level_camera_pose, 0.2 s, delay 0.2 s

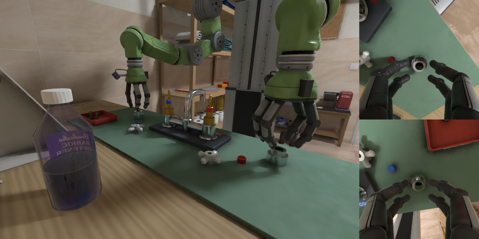R -174 158 709, 0 100 0, -63 0 78, 40, tips 18 -28 146, 18 28 146, -18 28 146, -18 -28 146. L 229 158 361, 0 100 1, 100 0 5, 41, tips 18 29 146, 18 -29 147, -18 -28 146, -18 28 146. Base. Camera 228, 0 30 95, 100 0 0
R457539427500600500437500578040t500500500i500500500m500500500r500500500 L557539340500600501600500505041t500500500i500500500m500500500r500500500 B500500500

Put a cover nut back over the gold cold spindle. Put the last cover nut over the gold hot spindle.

R457540427500600500437500578040 L557540340500600500600500508041t500499500
